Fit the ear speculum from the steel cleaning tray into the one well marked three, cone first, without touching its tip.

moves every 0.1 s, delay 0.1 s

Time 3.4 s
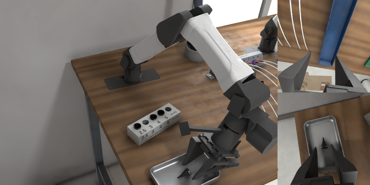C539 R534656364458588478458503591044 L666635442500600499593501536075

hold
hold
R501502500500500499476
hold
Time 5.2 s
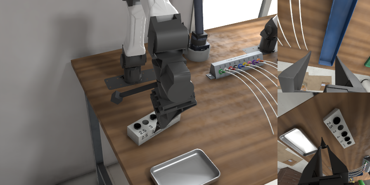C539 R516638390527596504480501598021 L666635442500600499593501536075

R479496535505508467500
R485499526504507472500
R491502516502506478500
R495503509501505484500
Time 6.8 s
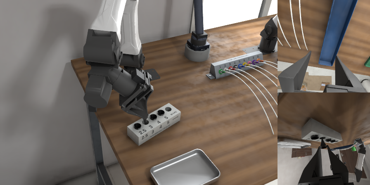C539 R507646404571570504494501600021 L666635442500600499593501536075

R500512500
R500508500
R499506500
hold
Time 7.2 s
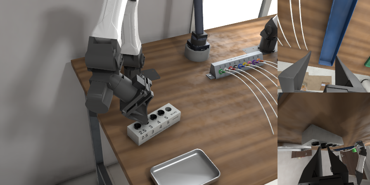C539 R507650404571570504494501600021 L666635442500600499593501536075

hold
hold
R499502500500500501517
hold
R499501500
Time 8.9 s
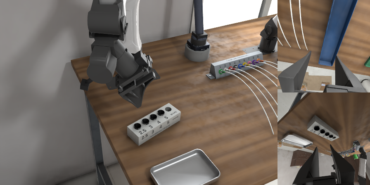C539 R501631403555583503494501600038 L666635442500600499593501536075

R499499501500500501500
hold
hold
hold
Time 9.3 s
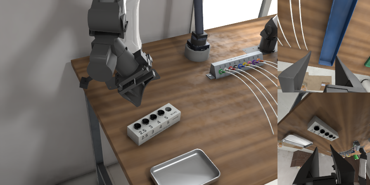C539 R501631403555584502494501600038 L666635442500600499593501536075

hold
hold
hold
hold
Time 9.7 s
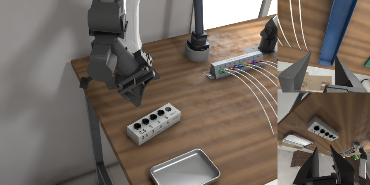C539 R501631403555584502494501600038 L666635442500600499593501536075

done
